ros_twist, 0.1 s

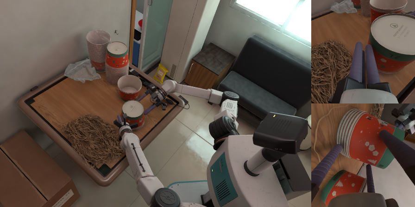R 434 -559 78, 77 48 -41, -28 84 45, 105. L 577 -469 119, 19 -90 -39, -96 -26 13, 12. Camera 596 276 1278, -17 -58 -79, -99 10 14

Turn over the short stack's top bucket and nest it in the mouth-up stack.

right_twist: {linear: {x: 0.008, y: 0.001, z: 0.006}, angular: {x: 0.00, y: 0.00, z: 0.00}}
right_gripper: {position: 0.105}
left_twist: {linear: {x: -0.004, y: -0.002, z: -0.009}, angular: {x: 0.00, y: 0.00, z: 0.00}}
left_gripper: {position: 0.012}
